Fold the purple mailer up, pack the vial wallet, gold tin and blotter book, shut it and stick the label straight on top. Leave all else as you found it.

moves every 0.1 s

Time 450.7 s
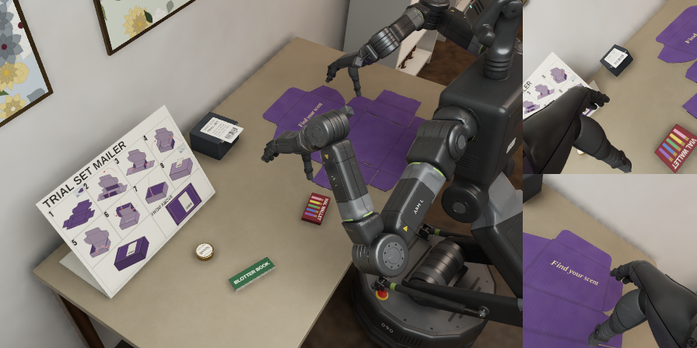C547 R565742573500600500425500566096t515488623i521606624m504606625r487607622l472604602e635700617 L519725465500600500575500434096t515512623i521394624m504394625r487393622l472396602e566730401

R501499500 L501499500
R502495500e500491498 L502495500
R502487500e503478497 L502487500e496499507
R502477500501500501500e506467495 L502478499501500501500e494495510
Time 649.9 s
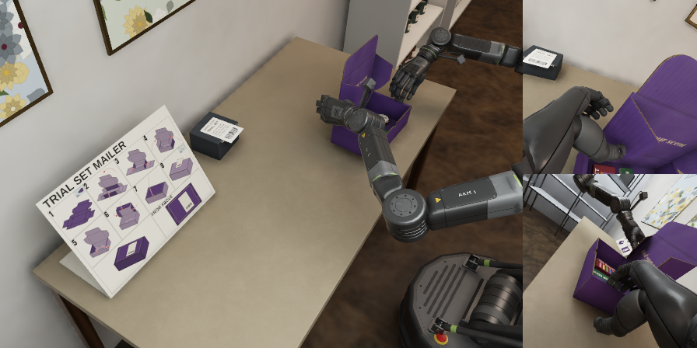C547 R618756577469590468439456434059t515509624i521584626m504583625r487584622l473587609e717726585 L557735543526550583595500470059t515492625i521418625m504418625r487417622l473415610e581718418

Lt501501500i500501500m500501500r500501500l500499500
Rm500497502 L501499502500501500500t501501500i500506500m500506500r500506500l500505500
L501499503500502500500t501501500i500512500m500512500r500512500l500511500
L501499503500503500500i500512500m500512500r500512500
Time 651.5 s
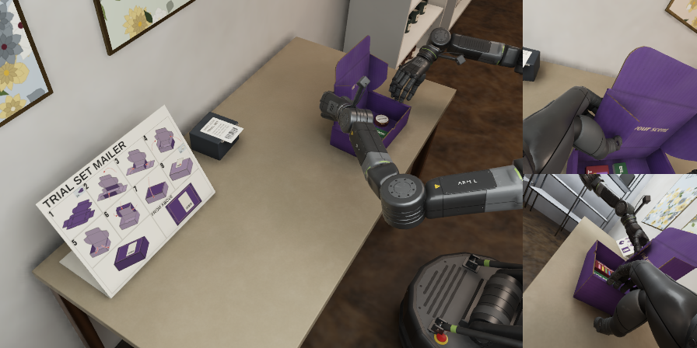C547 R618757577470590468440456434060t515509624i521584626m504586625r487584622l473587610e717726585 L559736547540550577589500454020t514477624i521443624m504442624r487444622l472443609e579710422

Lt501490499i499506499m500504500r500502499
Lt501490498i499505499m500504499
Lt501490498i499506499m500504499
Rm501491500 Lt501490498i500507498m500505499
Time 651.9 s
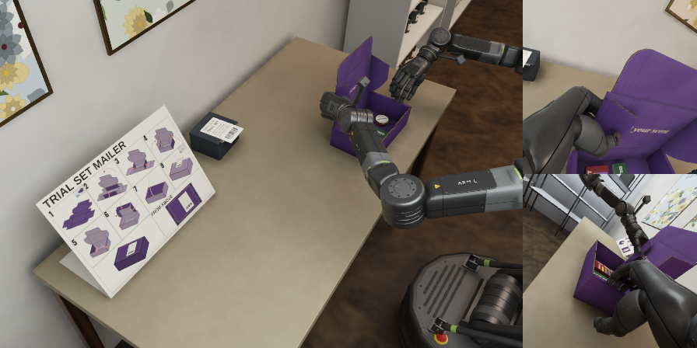C547 R618757577470590468440456434060t515509624i521584626m504586625r487584622l473587609e717726585 L559736547539550577589500454008t515470623i520448624m504447624r487445621l473443609e579710422

Lt501490498i500508498r500501500
Rm500490500 Lt501490498i500507498m500505499
Rm500490500 L500499499t500495499i500503499m500502499
L499499497t500501500i500499500m500499500r500499500
L498499494i500498500m500497500r500498500l500499500
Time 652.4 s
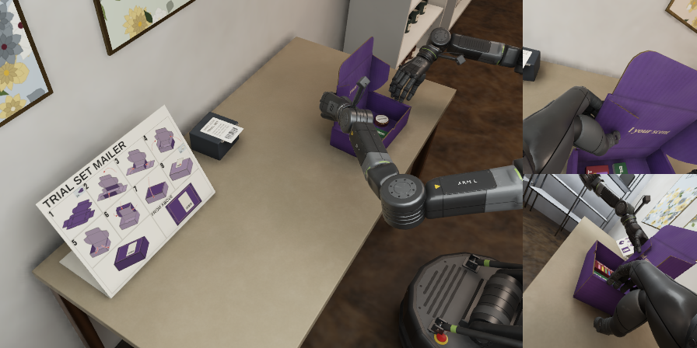C547 R618757577470590468440456434060t515509624i521584626m504585625r487584622l473587610e717726585 L559735547540550577589500454007t515470623i521449624m504448624r487446621l473443609e579710422

L497499491t500502500i500497500m500497500r500497500l500498500
Rm500489500 L496499488t500501500i500497500m500497500r500497500l500497500
L494499487t500502499i499497499m500497499r500496500l500496500e498491489
L491499485t500508500i500489500m500489500r500488500l500489500e498489488
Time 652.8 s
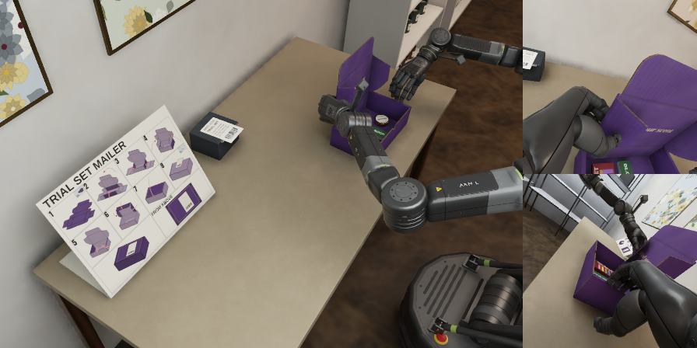C547 R618756577470590468440455434060t515509624i521584626m504585625r487584622l473587609e717726585 L557735543539550577589500455016t515475624i521444625m504443625r487442621l473440609e578708418

R501508499 L488499482t500515500i499480500m501481500r500484500l500482501e499491485
Rm501489499 L486500479t501522500i500476501m500481501r500481500l499482501e499492485
L482499478t501518500i500481501m500482501r500487501l500483500e500494484
L479500476t500507500r500489500
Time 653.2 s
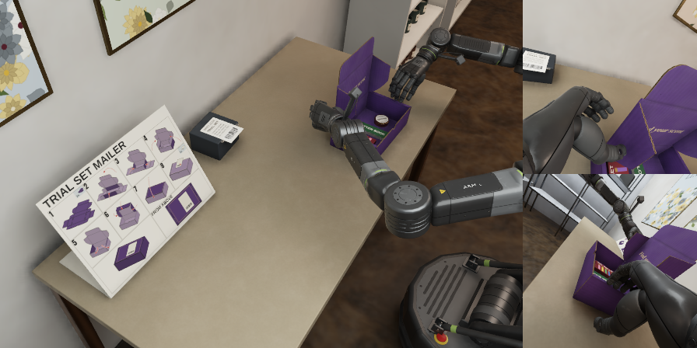C547 R618756576469590468440455434060t515509624i521584626m504584625r487584622l473587609e717726585 L551736534539550577589500455060t515496624i520420625m504422625r487422622l472419610e578704411

L479499474t500498500r500493500l501494499
Rm500490500 L485500479500501500500t500494501
L494499490t500495501l500499500
Lt500497500
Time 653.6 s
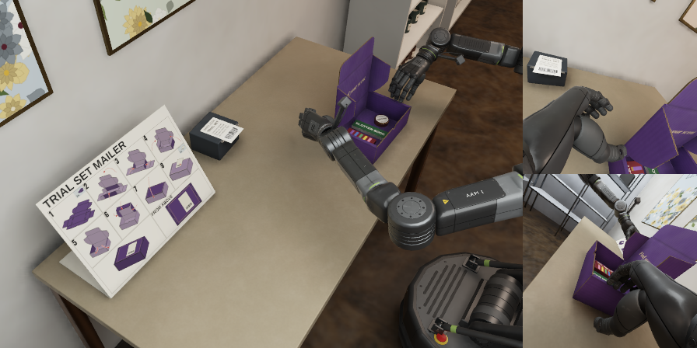C547 R618756576470590468440456434059t515509624i521584626m504584625r487584622l473587610e717726585 L544736525540549577589500454062t515492625i520416626m504416626r487415622l473413609e579707406

Rm500491500 Lt500498500m500499500
hold
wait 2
L500500501
hold
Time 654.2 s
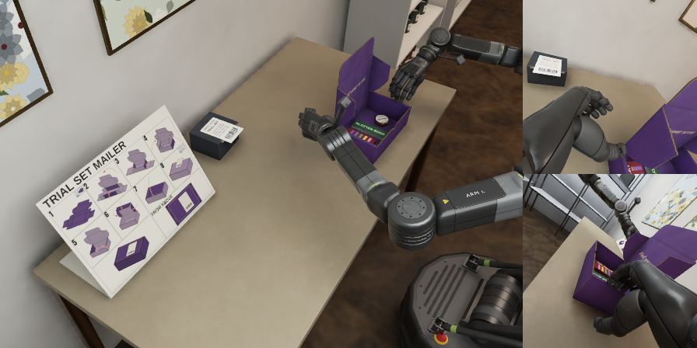C547 R618756576470590468440456434060t515509624i521584626m504584625r487584622l473587609e717726585 L544736526540550577589500454060t515491625i520416626m504416626r487415622l472413609e579707406

L500500501
Rm500491500
hold
L502494500498500502500t500497500i501502500m500504500r500503500l500503500
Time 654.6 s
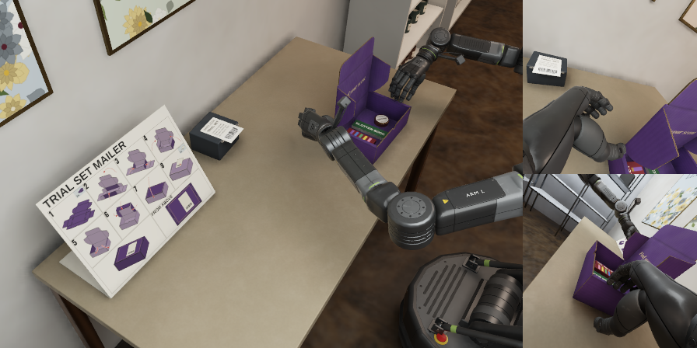C547 R618756576470590468440456434060t515509624i521584626m504584625r487584622l473587609e717726585 L544736526540550577589500454060t515491625i520416626m504416626r487415622l472413609e579707407

L505474499491501508500t500492500i501508500m500509500r500509500l500509500
L507453498485501515500t500489500i500511500m500512500r500512500l500511500
L507443497481501518500t500489500i500512500m500512500r500512500l500511500e496451502
L508445498480501519500t500491500i500506500m500506500r500505500l500504500e498456508
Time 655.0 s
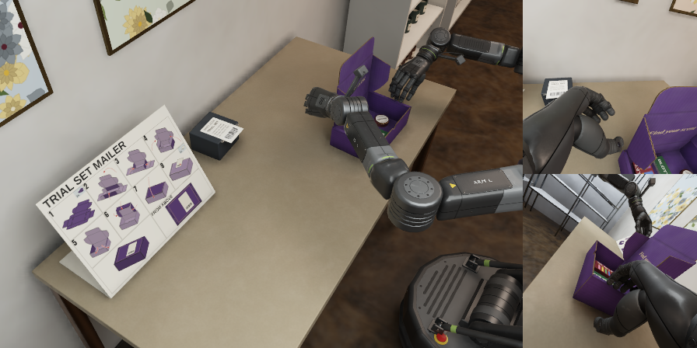C547 R618756576470590468440456434060t515509624i521584626m504584625r487584622l473587610e717726585 L546718524528573562587508452036t515479625i521428626m504429626r487428622l473426609e577691407

Rm500492500 L510445503480501519500t500497500i500505500m500504500r500504500l500504500e499456519
L513452511480501519500t500501500e501458528
L518458528480501519500t500496499i500505499m500503499e503460547
Rm500492501 L521468543480501518500t500498500i500501500m500501500e509461562
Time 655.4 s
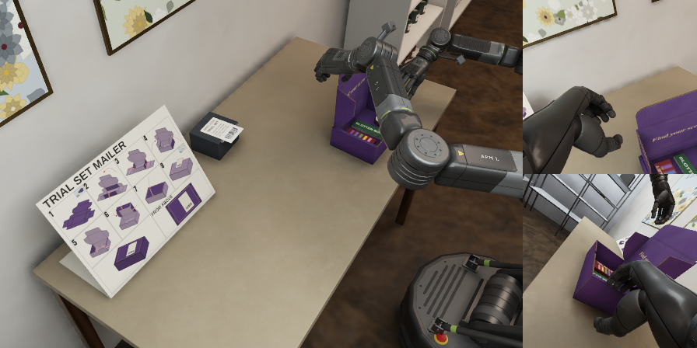C547 R618756576470590468440456434060t515509624i521584626m504584625r487584622l473587609e717726585 L551699531505593537583517447028t515476624i521433625m504432625r487431622l472429609e578673419

L524474551481502517500e516464571
L526477553483502517500m500499500e523470572
L529489551487501513500e527479566
L529501545492500508500
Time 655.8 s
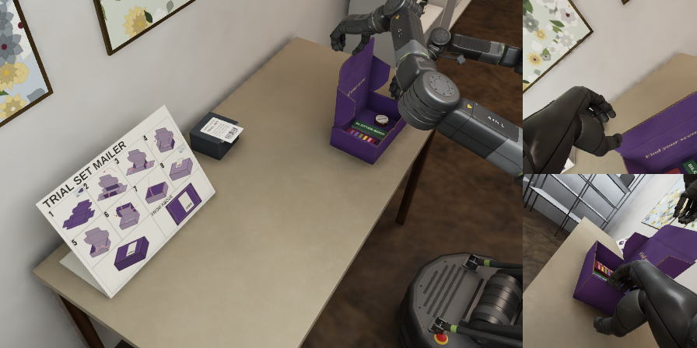C547 R618756577469589467440455434060t515509624i521584626m504585626r487584622l473587610e717726585 L560692550487598516579520442029t515475625i521432626m504432625r487431622l472429609e586660449

Rm500491500 L525506536497500504500
L519508525
Rm500490499 L510505512
hold
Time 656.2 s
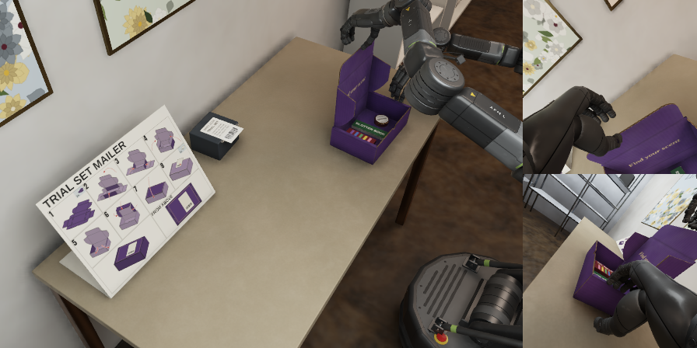C547 R618756577469589467440455434060t515509624i521584626m504585626r487584622l473587610e717726585 L568695562484598513578521441029t515475625i521432626m504431625r487431622l472429609e592661462

hold
hold
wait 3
L500499498
hold
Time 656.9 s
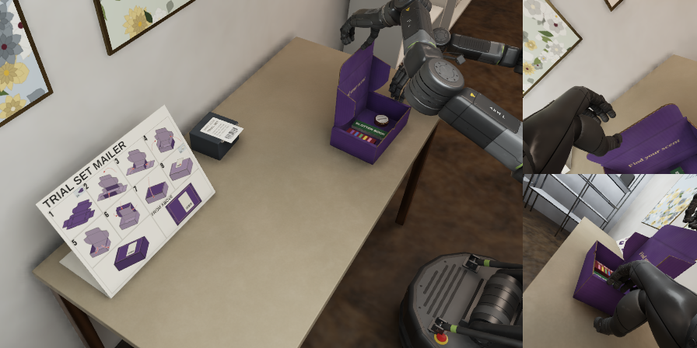C547 R618757577470589467440455434060t515509624i521584626m504585625r487584622l473587610e717726585 L568695562484598513578521441029t515475625i521432626m504431625r487431622l472429609e592661461

hold
L500501498t500498500i500502500r500501500
L500507497t500494500i500506500m500505500r500505500l500505500
L500515496499499500500i500507500
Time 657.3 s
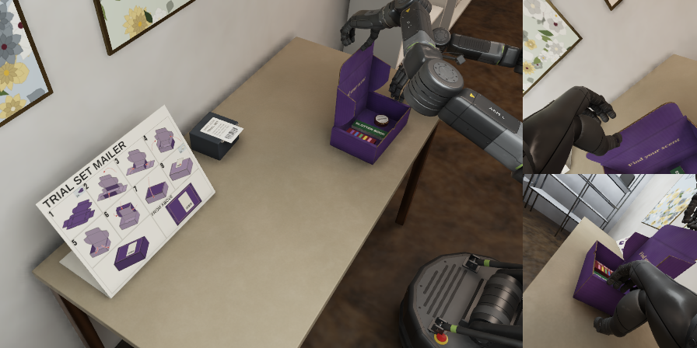C547 R618757577469589467440455434060t515509624i521584626m504585625r487584622l473587610e717726585 L568696562484598513578521441025t515473625i521434626m504432625r487432622l472430610e591662461

Rm500490500 L500517495499498500500t500494500i500507500m500505500r500505500l500505500
L500515496t500495500i500507500m500505500r500505500l500506500e498503500
L500508497t500495499i500507499m500505500r500505500l500506500
Lt499495499i500507499m500505500r500505500l500506500
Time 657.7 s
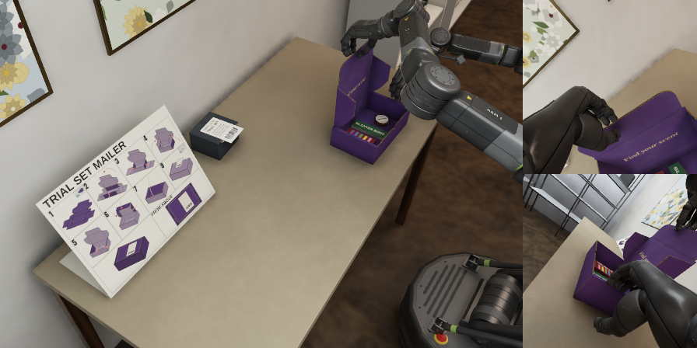C547 R618756577470590467440455434060t515509624i521584626m504585625r487584622l473587610e717726585 L568703560483598512579521442010t516466625i521443626m504439625r487439622l472438610e590663460

Lt499495500i500506500m500505500r500505500l500506500
L501499499500500501500i500504500m500505500r500505500l500506500
Rm500489499 L503500497503500505500t500501500m500505500r500505500l500506500
L505500494507500509500m500505500r500506500
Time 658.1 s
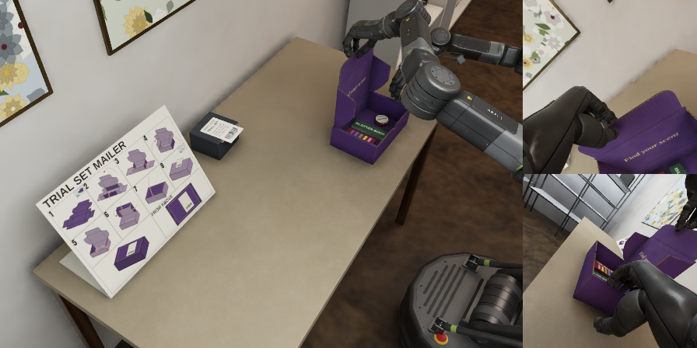C547 R618757577470589467440455434060t515509624i521584626m504585625r487584622l473587609e717726585 L569703560480597514578524443002t515463625i521448626m504446625r487445622l472445610e590663460

L508501492509500512500t501492498i499505498m500501499r500508500l500506500
Rm500492500 L510502491509500513500t502479493i499511496m500502498
L512504490510500513500t503469486i498516493m500505496r501505498e496498490
Rm500493500 L513507489510500513500t504469485i498518492m501506496r502509496l501502499
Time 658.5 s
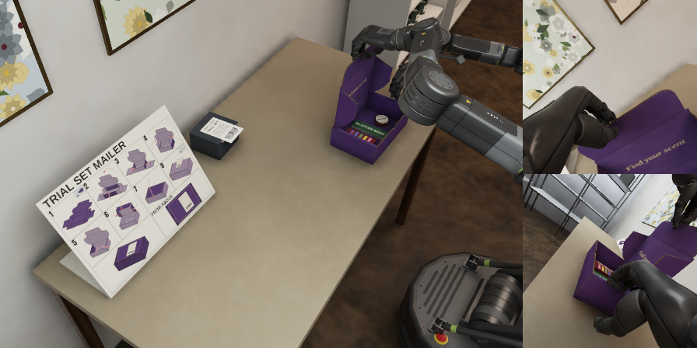C547 R618757577470590468440456434059t515509624i521584626m504583625r487584622l473587610e717726585 L572703557462589527571546447000t515462624i523449626m504447624r486448623l472449610e588662455

L513511489510499513500l501503499
Ri500500499 L513516490511499513500r502508496
L512522490511500514500t503470486r503509496
Rm501494500 L511528490510500514500t504470486r502508496e498520509
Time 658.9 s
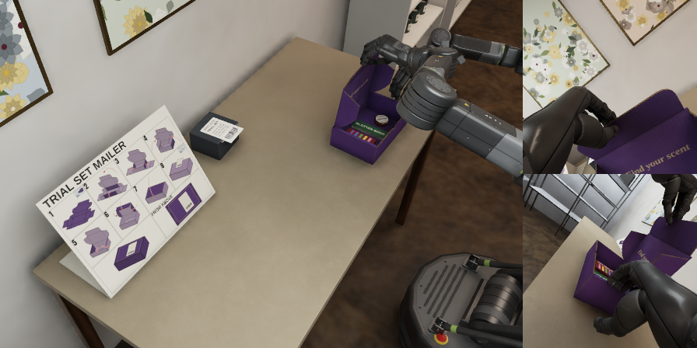C547 R618757577470590468439456434059t515509624i521584625m503583625r487584622l473587610e717726585 L578705553444573540558569457000t515460624i523449626m505447624r487448623l472449610e586665454

L507534493510499513500e500526515
L503534497511500512500e498534513
L501530498510500512500t504470485m500505498r502506497l500499500e497540510
Ri500500501 L500525499509500511500e498540508
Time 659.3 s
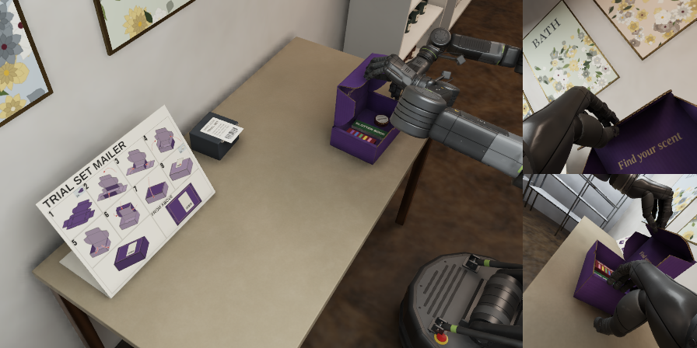C547 R618757577470590468439456434060t515509624i521584625m504584625r487584622l473587610e717726585 L580715551431552550542585469000t515462624i523449626m505448623r486449622l473452609e586678459

Rm501494501 L499521500507500508500r502504498l500500499e500533506
L499518500505500506500e500525503
hold
hold
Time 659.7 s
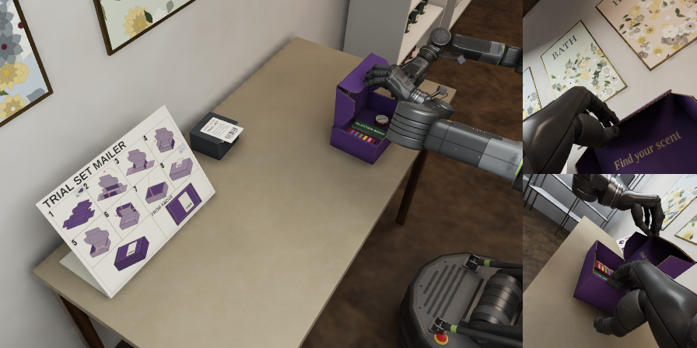C547 R618757577470590468439456434060t515509624i521584626m504584625r487584622l473587610e717726585 L580719551426539555531592477000t516462625i523448626m505446624r488448622l473452608e585687460

Lr500504498l500499501
Rm501494500
Lt502475489i497514494m500505498r500503499
Lt501491497i499505498m500502499r501501500l500501499
Ri500500499m501495500 Lt500501500i501500500m500499500r501500500l500500499
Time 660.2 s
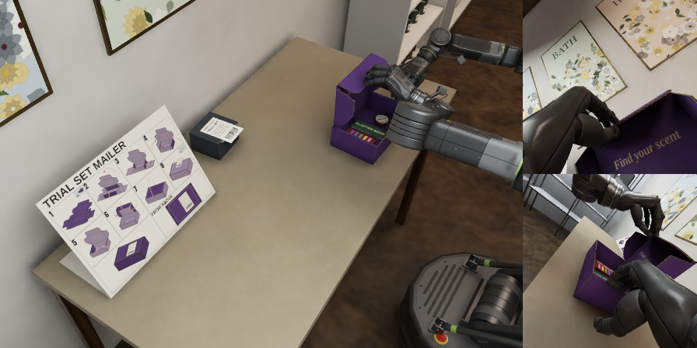C547 R618757577470590468439456434060t515509624i521584626m504584625r487584622l473587610e717726585 L580719551426539554531592477002t515463625i522447626m505446624r487448623l473452608e586687460

Lt500501500i501499500m500499500r500499500l500499499
Lt500501500i500499500m500498500r500498500l500497500
Rm500495501 Lt500501500i500498500m500498500r500498500l500497500
Ri500500501 L499502500t500505499i500491500m500494500r501495500l499493500
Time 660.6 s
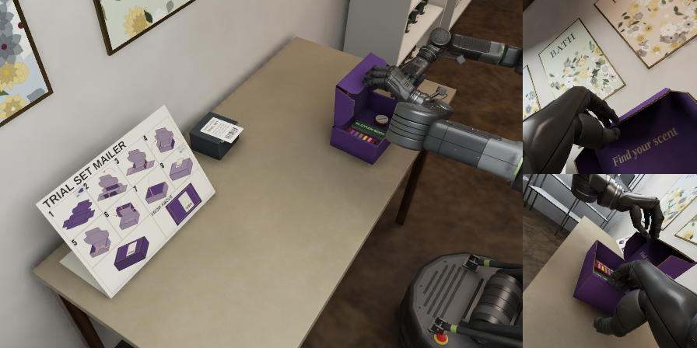C547 R618757577470590468439456434060t515509624i521584625m504584625r487584622l473587610e717726585 L580720551426540554533591476007t515465625i523443627m505443624r487445623l472449608e585688460

Lt500510500i499491498m500488501r500486499l499486501
Lt500514500i500482497m500487501r500481499l499482502
Lt500516500i499481497m499483501r501478498l500482502
Li498478496m499485500r501487499l501483500
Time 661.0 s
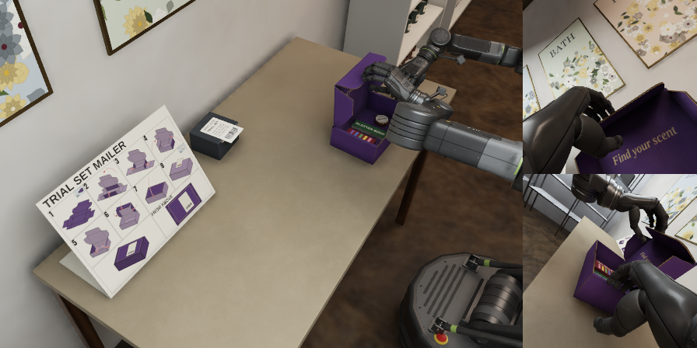C547 R618757577470590468439456434061t515509624i521585626m504585625r487584622l473587610e717726585 L580720552426541554533591476043t515481625i522422624m504424625r488422621l471428610e585688460

Lt500507500i498491500m499483500r500494500l501488499
Li499500502m500487499
Ri500499499 Li500506503m500495500l501496500
L500498499499499499500m500506500r500501500l501497500
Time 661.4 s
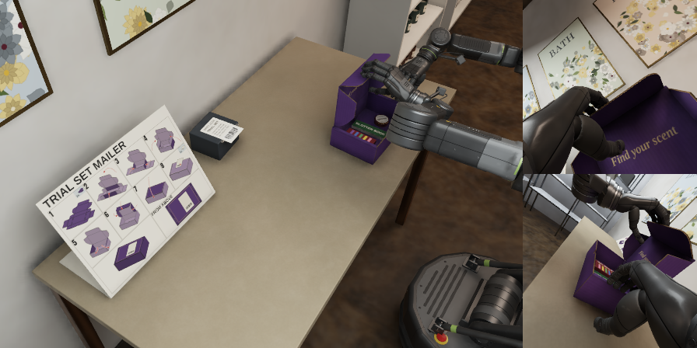C547 R618757577470590468439456434060t515509624i521585625m504585625r487584622l473587610e717726585 L580721552426541554533591475057t515486625i521418625m504411625r488419622l473417609e585688460

L505489496494499492500m500510501r500502500l500499500e495498491
Ri500499500 L510478494488500484500i500504500l500501500e492490484
L509470497485500480500e495478487
Rm499494500 L505466502484500478500i500501500e498470490
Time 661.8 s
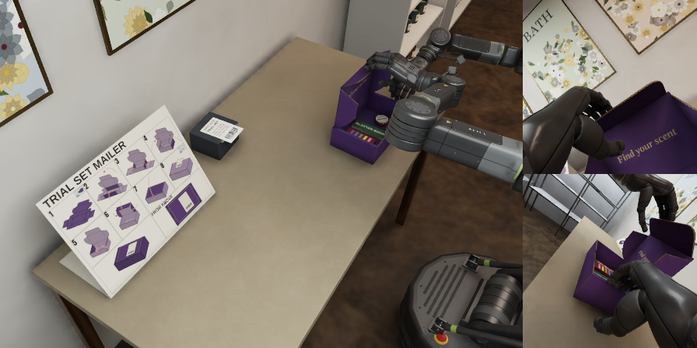C547 R618757577470590468439456434060t515509624i521584625m504584625r487584622l473587610e717726585 L584712550439566543553575461050t515486625i521422625m504420625r488420622l473418609e583683456

Ri500500501 L502465506483500477500e502469495
L499467508483500477500i500499500e505472500
L494472513483500477500
L489479517483500477500
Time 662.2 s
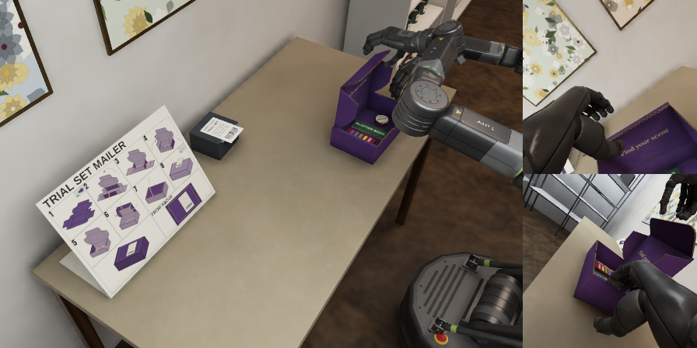C547 R618757577470590468440456434060t515509624i521585626m504584625r487584622l473587610e717726585 L583700555467591523574540446050t515486625i521421626m504420625r488421622l473418609e585672456

L484489521485500479500
Ri501499500 L479499524487500482500
L477504524488500484500
L480505520490500487500
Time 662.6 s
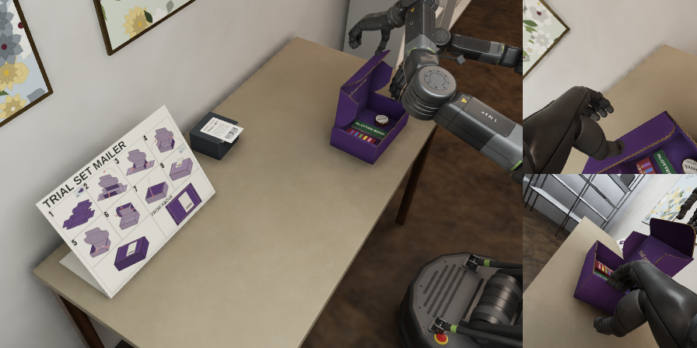C547 R618757577470590468440456434060t515509624i521585626m504584625r487584622l473587610e717726585 L576700564494600504581508442050t515486625i521421626m504420625r488421622l473418609e593670468

Rm500494501 L483505517492500489500e527498532
L488503511494500493500e524497524
L494500504e513497513
L498500499500500500500
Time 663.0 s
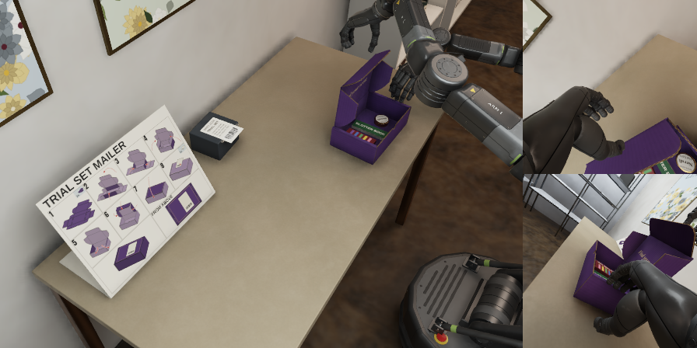C547 R618757577470590468440456434060t515509624i522584626m504584626r487584622l473587610e717727585 L572701569503600497581496441050t515486625i521421626m504420625r488421622l473418609e602669478

Rm500494500 L499499498
hold
Ri499499499 L507508494500499500500
L520521484
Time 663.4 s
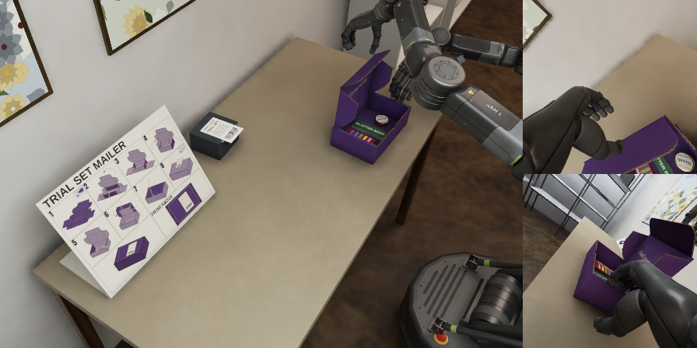C547 R618757577470590468440456434060t515509624i521584625m504584625r487584622l473587610e717726585 L575704567503600498581496441050t515486625i521421626m504420625r488421622l473418609e600670477

L526526477501499501500
Ri500499500 L527521477502499503500
L525519480503500504500
Ri500500501m500495501 L521522484504500504500e488507485
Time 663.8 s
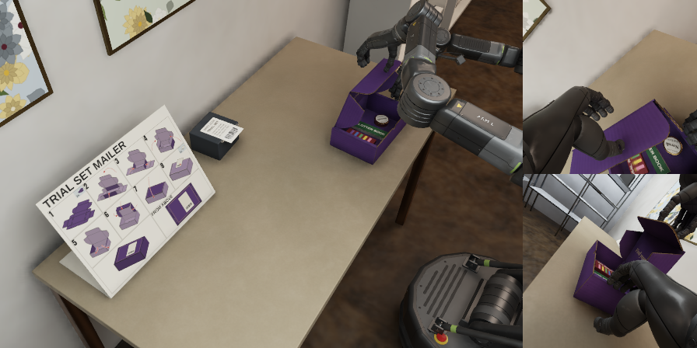C547 R618757577470590468440456434060t515509624i521584625m504584625r487584622l473587610e717726585 L586713558498600502581503442050t515485625i521421626m504420625r488421622l473418609e591674466

L517525487504500505500t499501499e491507488
L513525489504500506500
Rm500495500 L510525491504500506500
L508526493504500506500
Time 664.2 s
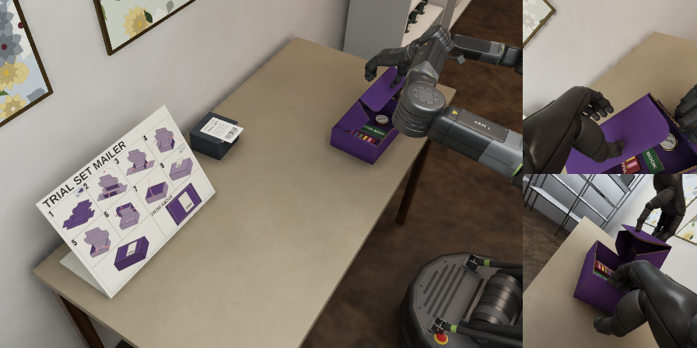C547 R618757577470590468439456434060t515509624i521584626m504584625r487584622l473587610e717726585 L591724555489599508581514443051t514486624i521421626m504420625r488421622l473418609e587678462

L506526494501500502500
L504528495496500495500
L505527494497500496500t501499501
L507522492502500504500e498508498
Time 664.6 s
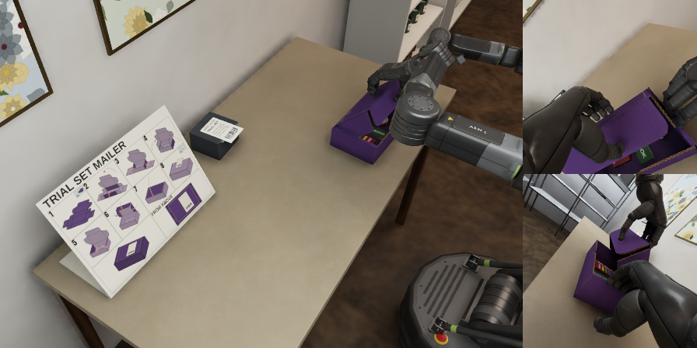C547 R618757577470590468439456434060t515509624i521584626m504585625r487584622l473587610e717726585 L595735552491599507581511442054t514489624i521421626m504420625r488421622l473418609e587684462

L506515493505500506500e499503499
Ri501499500 L502506497503500504500t501495501e500502500
hold
Lt501494500
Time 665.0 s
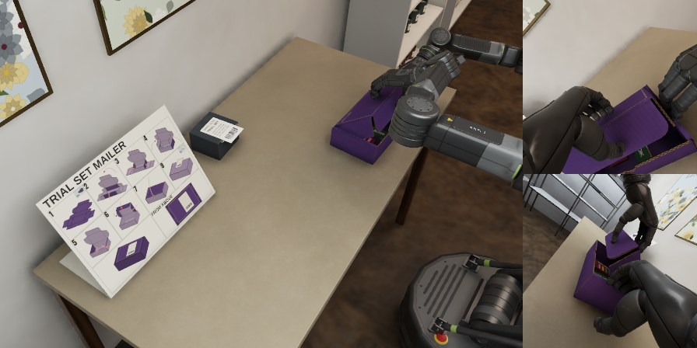C547 R618757577470590468439456434060t515509624i521585625m504584625r487584622l473587610e717726585 L596737551486599510580517442054t515489625i521421626m504420625r488421622l473418609e586685461

Lt501493500
L499504499502500502500t501493499
L502509497504500506500t501493499
L503513496506500508500t502493499
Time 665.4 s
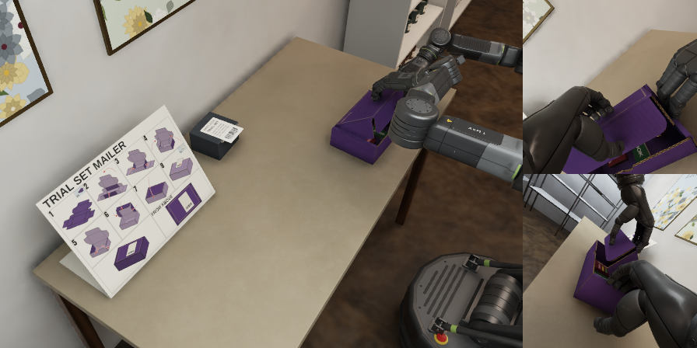C547 R618757577470590468439456434060t515509624i521584625m504584625r487584622l473587610e717726585 L597740550481597514579523443051t515486624i521421626m504420625r488421622l473418609e586686461

L504514496507500509500
L503513496506499509500
L502512497505499508500
L501511498505500507500
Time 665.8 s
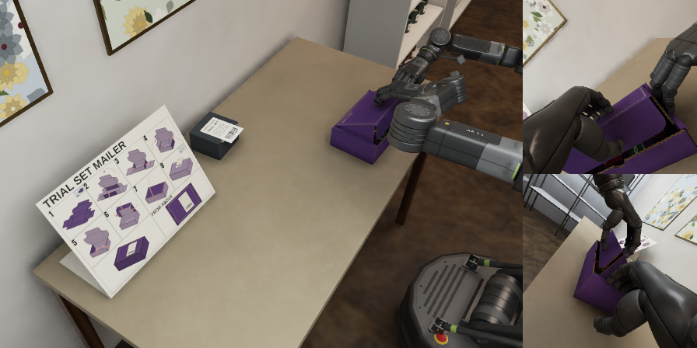C547 R618757577470590468439456434060t515509624i521585625m504584625r487584622l473587610e717726585 L599745549470593522575537446050t515485624i521420625m504420625r488421622l473418609e586690462

L501510498505500507500
L500507499504500505500m500501500e503504505
L499504500
Lt501496501
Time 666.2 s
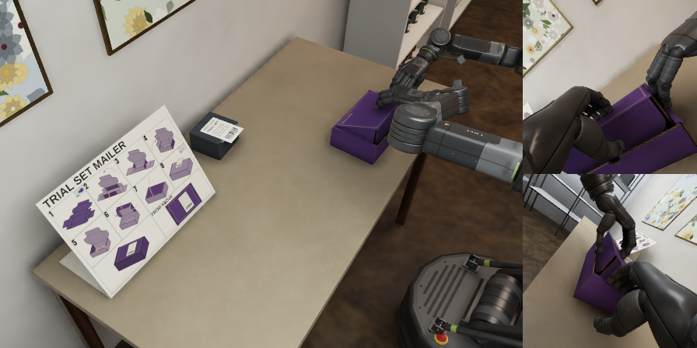C547 R618757577470590468439456434060t515509624i521585625m504584625r487584622l473587610e717726585 L600747548465590526573544447051t515485624i521420625m504420625r488421622l473418609e587692463

hold
Ri500498499 Li501501500
L499500501499499500500
L503500500498499498500
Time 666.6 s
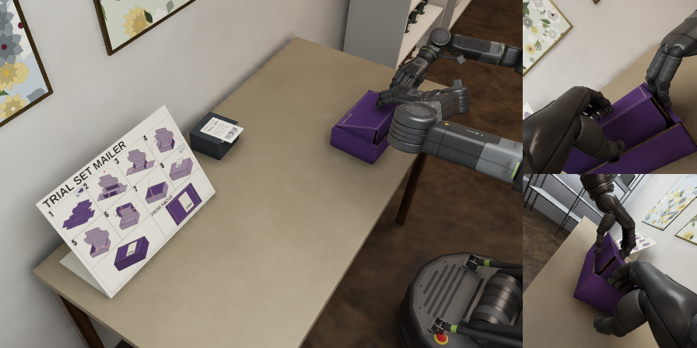C547 R618757577470590468439456434060t515509624i521584625m504584625r487584622l473587610e717726585 L600747548465590525573543447051t515486625i522420626m504420626r488421622l473418609e587692463

L504501500495499494500t502495499m500502499
Ri499499501 L503502500492499489500m501503499
Rm500496501 L502504499489500486500i500503499
L502506498489501485500m501505499
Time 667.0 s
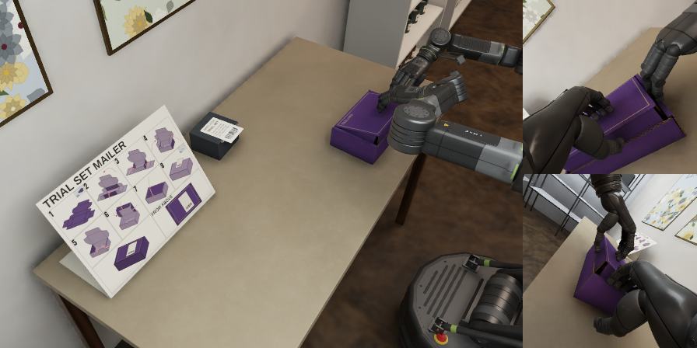C547 R618757577470590468440456434060t515509624i521584625m504584625r487584622l473587610e717726585 L602749548481597513579523443047t516482624i522421625m504419625r488421622l473418609e587692463

L502507498490500486500t500499500e499499498
L501507498491500487500t499503500i499499501m500504500e500499500
L500507499493500490500t499504500
L500507498495500492500t499504500
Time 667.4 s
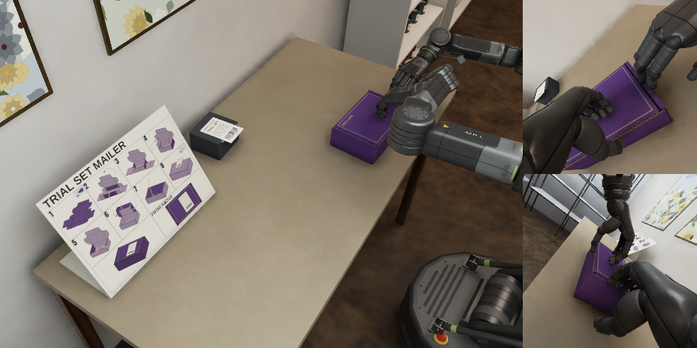C547 R618757577470590468440456434060t515509624i521585625m504585625r487584622l473587610e717726585 L604752547498600501581502442048t516484624i521420626m505423625r488421622l473418609e587693462

L500505498496500495500m499499500
Ri500498500 L499504498m499497500
hold
hold
R501505499t500501500r500499500 L500503498r500499500
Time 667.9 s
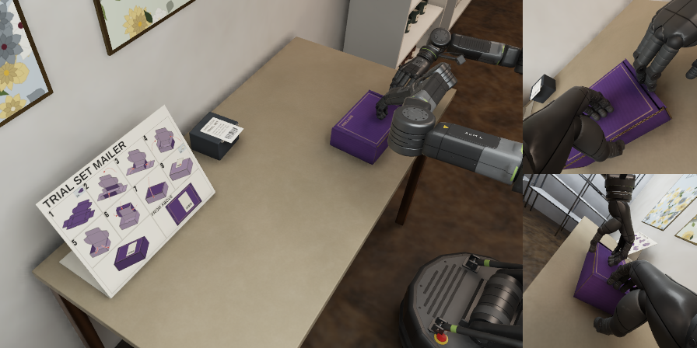C547 R618757577470590468439456434060t515509624i521584625m504585625r487584622l473587610e717726585 L604752547501600500581499442051t516486624i521420626m504421625r488421622l473418609e587693462

R502495502502498498500t500505500i500494500m500494500r500495500l500495500 L500495498t499506500i500495499m500494500r500493500l500494500
R503482505i500490500l500490500 L499484498t499512500i500487499m500488500r500488500l500492499
R507467512502501497500t500505500i500495500m500495500r500495500 L497468496501500501500t500516500i500482499m500484500r500484500l500489498
R512461514503506495500t500504500i500495500m500495500r500495500l499498499 L495458490503501504500t501515500i500483500m500483500r500486499l500488496e494476489
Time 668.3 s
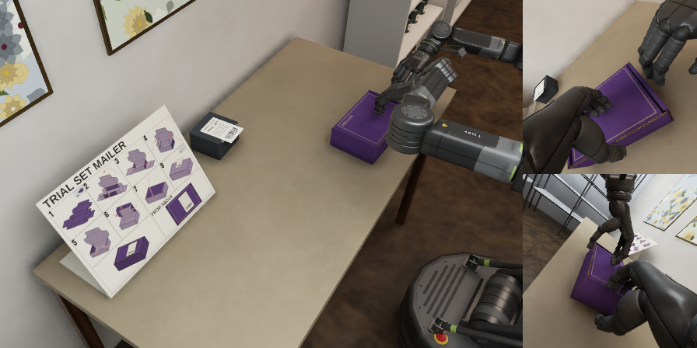C547 R620750580472591469439459433049t515514624i521577626m504579625r487580622l473578610e717723587 L603746547501600500581499442073t515496624i521407625m504409625r488409622l473409608e586690461

R506465505504514492500t500504500r500495500l499499500 L486461478507502509500t500516499i500489500m500485500r500488500l500488495e488477475
R496474492505519489500t500504500 L476470467511503513500m500490500l499491495e482484458
R488479483506522488500t500502500i500498500l500499500 L468480459514504516500i500497499r500494500e479493444
R486482481506522488500t500507499i500496499m500498499 L466487456515505517500r500496500e483501440
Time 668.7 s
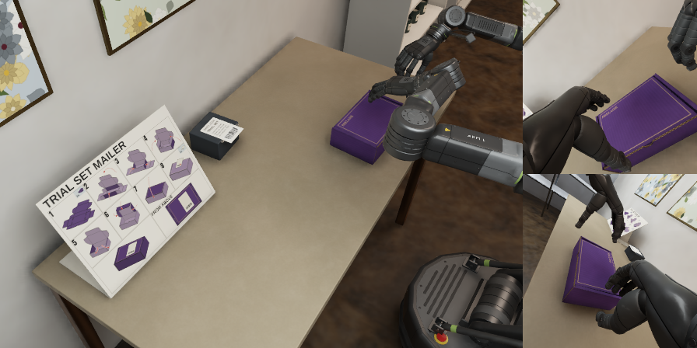C547 R620738579480596483419474448041t516518624i521574626m504575625r487575622l472577609e721714591 L593733535483597515577522440096t515512623i521396625m503394625r488396622l472398604e579683444

R486484481506523488500t500501500i501500500m500499500 L465489455516505518500e487506435
R486484481506523488500i500502500 L468490457515504518500e492510434
R486484480506523488500m500501500 L471491461514504516500e498511437
R486483483506521489500i500501500 L475492467512504513500
